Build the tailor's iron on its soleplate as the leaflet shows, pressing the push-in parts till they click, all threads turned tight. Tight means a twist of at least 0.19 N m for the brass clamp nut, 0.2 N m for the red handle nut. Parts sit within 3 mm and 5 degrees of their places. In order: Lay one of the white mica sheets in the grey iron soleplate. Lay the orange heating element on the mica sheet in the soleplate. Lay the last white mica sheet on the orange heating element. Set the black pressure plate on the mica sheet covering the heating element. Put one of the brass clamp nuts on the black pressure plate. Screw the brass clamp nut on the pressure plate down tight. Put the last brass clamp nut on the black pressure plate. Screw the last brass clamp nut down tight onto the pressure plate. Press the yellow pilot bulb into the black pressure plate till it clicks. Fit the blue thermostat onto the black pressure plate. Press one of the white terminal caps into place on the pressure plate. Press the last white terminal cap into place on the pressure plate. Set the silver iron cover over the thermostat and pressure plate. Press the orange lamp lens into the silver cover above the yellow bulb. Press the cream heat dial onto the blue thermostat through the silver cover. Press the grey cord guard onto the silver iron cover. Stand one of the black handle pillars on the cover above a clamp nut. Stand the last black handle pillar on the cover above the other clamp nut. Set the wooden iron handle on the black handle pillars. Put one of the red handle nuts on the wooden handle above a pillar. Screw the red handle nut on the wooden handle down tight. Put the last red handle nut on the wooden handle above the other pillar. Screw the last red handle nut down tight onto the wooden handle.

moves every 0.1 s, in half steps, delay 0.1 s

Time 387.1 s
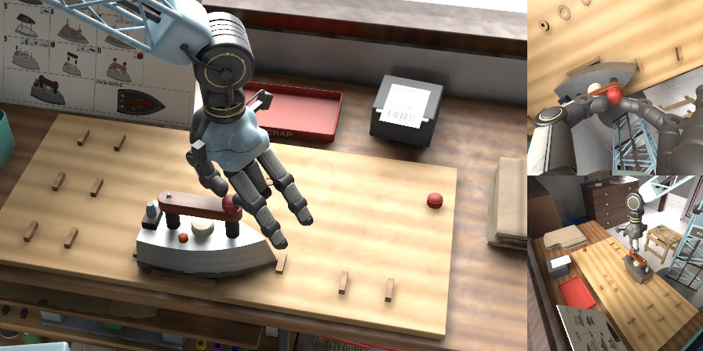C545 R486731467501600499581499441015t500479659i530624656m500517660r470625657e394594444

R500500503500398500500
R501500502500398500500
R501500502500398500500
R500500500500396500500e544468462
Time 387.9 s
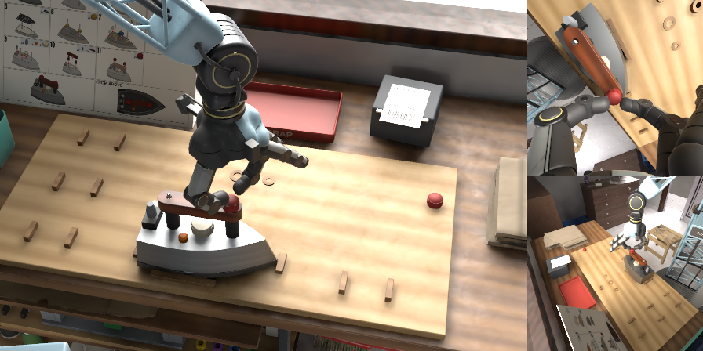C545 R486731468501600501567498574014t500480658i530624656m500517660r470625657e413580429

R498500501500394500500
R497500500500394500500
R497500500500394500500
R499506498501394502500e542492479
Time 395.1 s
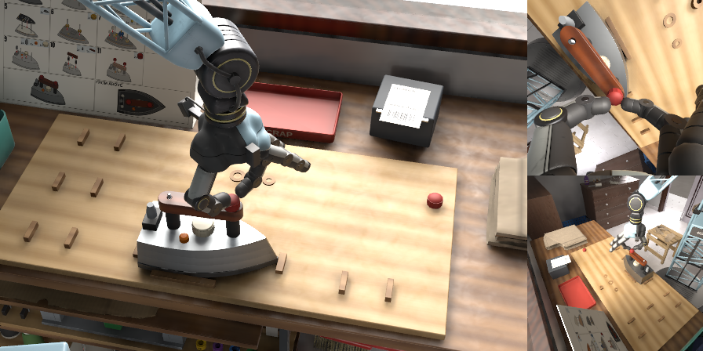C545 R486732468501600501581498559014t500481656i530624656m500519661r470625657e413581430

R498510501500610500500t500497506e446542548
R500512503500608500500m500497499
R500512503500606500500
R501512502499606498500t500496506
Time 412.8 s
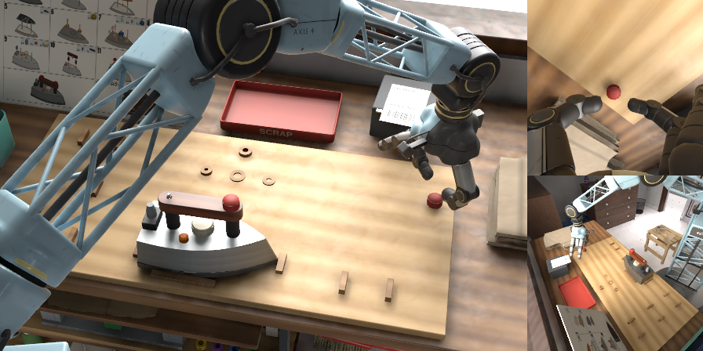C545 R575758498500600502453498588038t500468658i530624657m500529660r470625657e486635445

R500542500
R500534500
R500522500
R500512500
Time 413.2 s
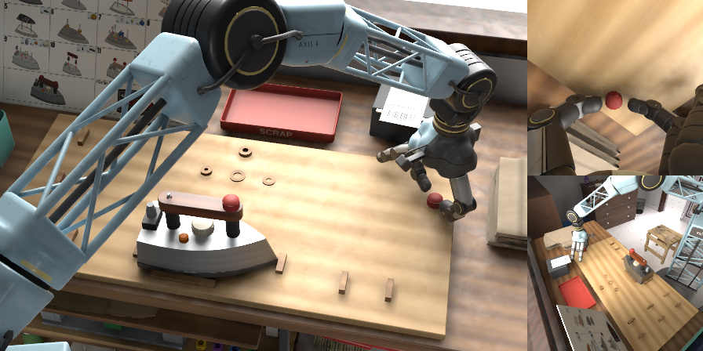C545 R575766498499600502453498588038t500468658i530624657m500529660r470625657e488640446

hold
R500500500
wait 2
Rt500503500m500498500
Rt500505500m500495500
hold
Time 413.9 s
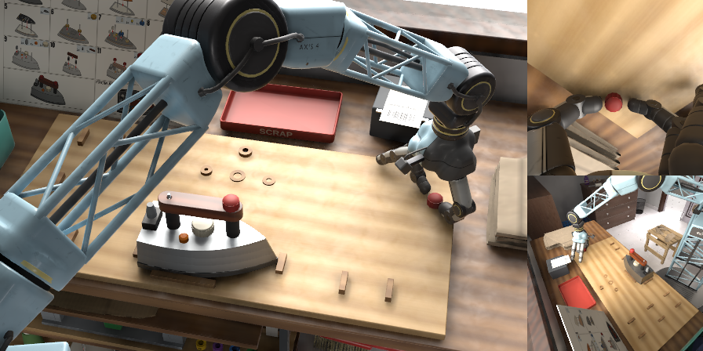C545 R575767498500600502453498588036t500469657i530624657m500529660r470625657e488640446

Rt500504500m500496500
Rm500496500
Rt500502500m500496500
Rt500503500m500496500
Rt500503500m500496500
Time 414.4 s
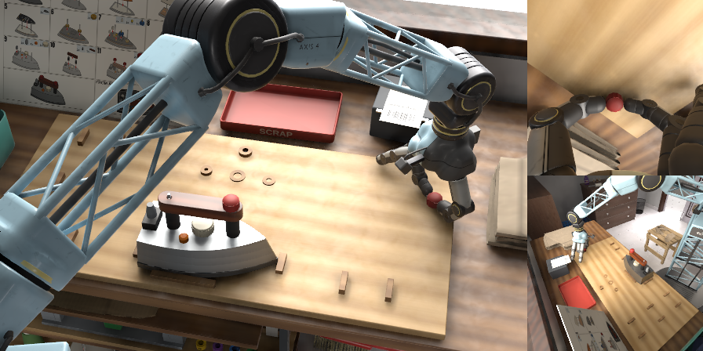C545 R575767498500600502453498588026t500474658i530624657m500523660r470625657e488640446

Rt500499500m500500501
Rt500500499i500498502m500497499r500498502
Rt500502498i500493506m500494497r500493506
Rt500504498m500493496
Ri500492506m500494497r500492506
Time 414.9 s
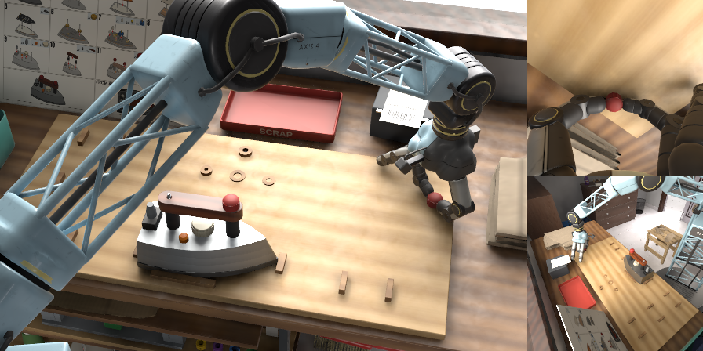C545 R575767498500600502453498588022t500474657i530621660m500520659r470621660e488640446

Rt500505499i500492506m500493498r500492506
Ri500492506r500492506
Ri500492505r500492505
R499500498499500498500t500505498i500492505m500493497r500492505
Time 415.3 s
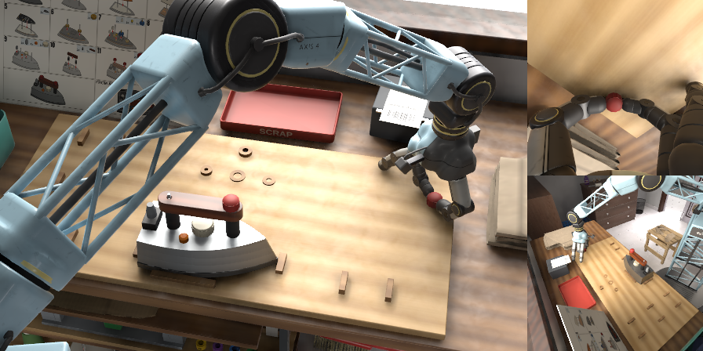C545 R575766498499600502453498588021t500475658i530615665m500520660r470612667e488640446

Ri500492505r500492505
Ri500492505r500492505
Ri500492505r500492505
R502498496
R502490496i500492505r500492505e492498506
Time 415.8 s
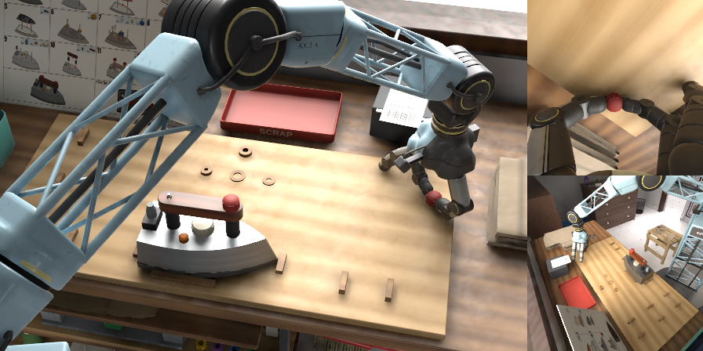C545 R574766498500600503453498588021t500475657i530611667m500520660r470608669e488640446

R502480496i500492505r500492505e489492506
R499470498i500492505r500492504e488486504
R498452501i500491504
R498432501
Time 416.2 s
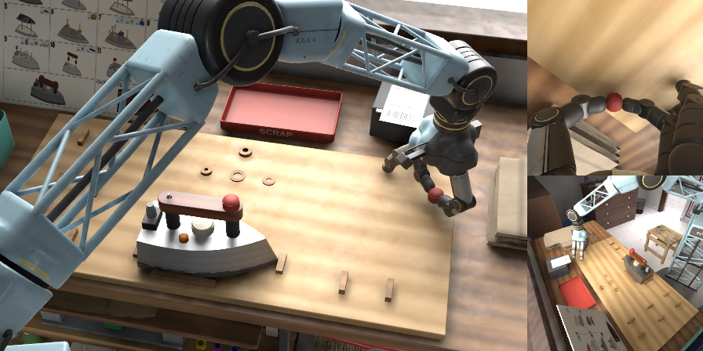C545 R575763498500600502453498588021t500475657i530603673m500520660r470600674e486638446

R496424501500498500500i500495502r500497501
R486428498498492501500
R465436494498478501500
R438436487500462500500
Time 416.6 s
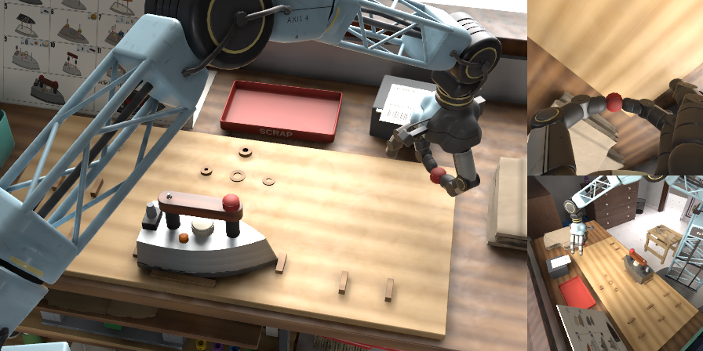C545 R574749497500600502452499587021t500475657i530595676m500520660r470596676e483630444

R410440480500448500500
R396444478500438500500e435400471
R389454479498432501500
R385458477498430501500
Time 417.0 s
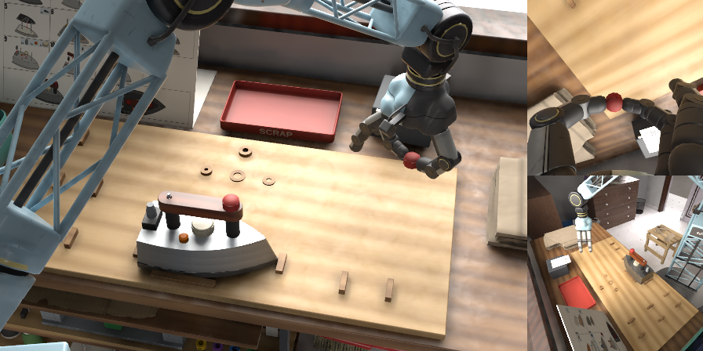C545 R558737494500600502426499567021t500475657i530595676m500520660r470596676e473611439

R384462475498430501500
R382466476498430501500
R382470476498428501500
R382472476498428501500
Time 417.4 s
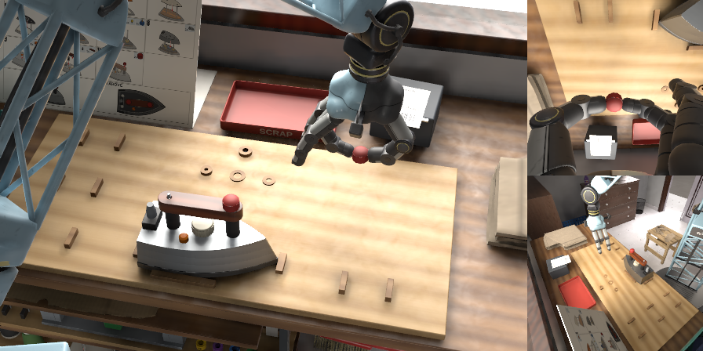C545 R535730489500600501403499524021t500475657i530595676m500520660r470596676e462594430

R382474474498428501500e447442453
R381476475498428501500
R379480476498428501500
R381480475497428502500
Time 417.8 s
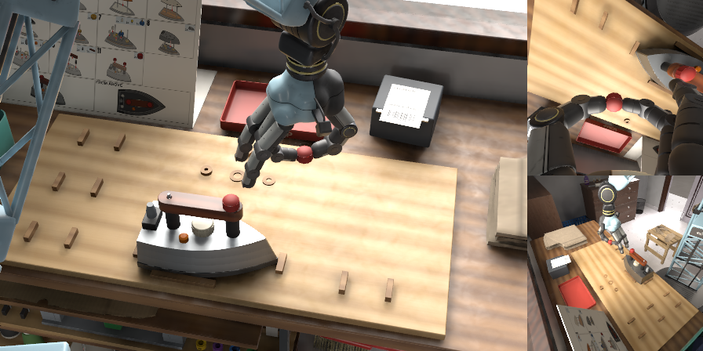C545 R511725484500600501403500474021t500475657i530595676m500520660r470596676e451581419

R384484475497428502500
R382488476498428501500e479464443
R381492475498428501500e496470435
R384494475498430501500e504476439
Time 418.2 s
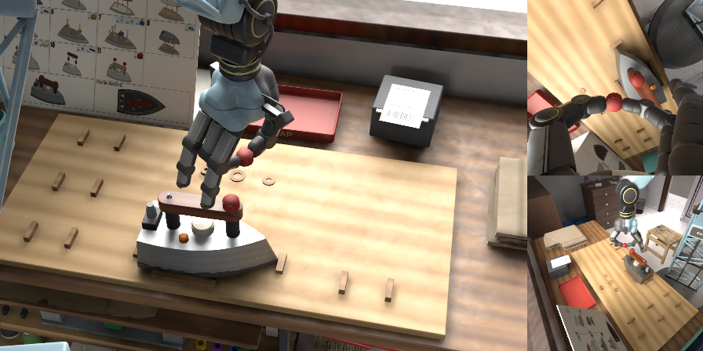C545 R487722479500600499428499430021t500475657i530595676m500520660r470596676e443573409

R399500479500438503500e514484452
R417508483500450503500e527492462
R436514485500462503500e535502473
R453520491500472503500e532508489
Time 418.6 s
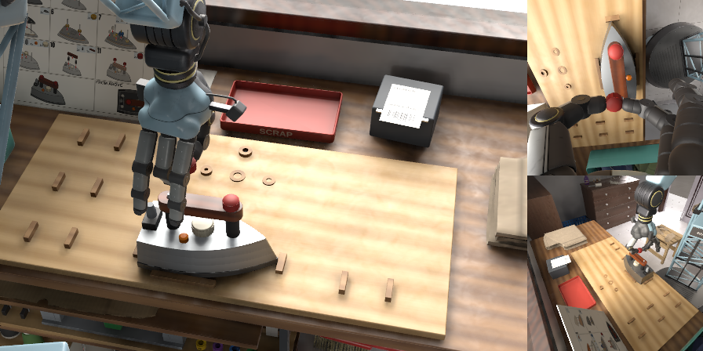C545 R467721474501600499465499406021t500475657i530595676m500520660r470596676e445569398

R469520496500482503500e521508502
R486514498e512504506
R497506500500498500500e507502502
R500500500500500500500e503500500
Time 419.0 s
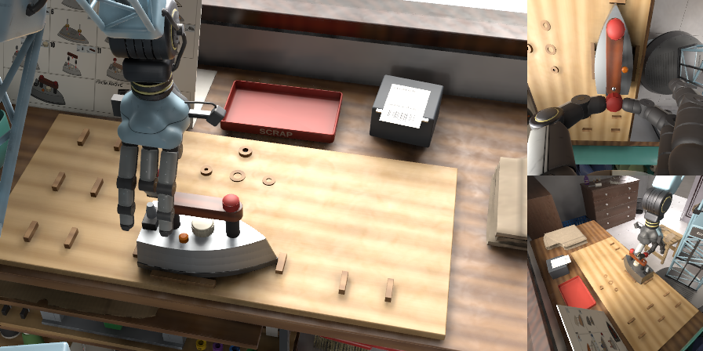C545 R460725473500600498479499402021t500475657i530595676m500520660r470596676e449570397

hold
R500500500
R502512499
R504526499e530516510
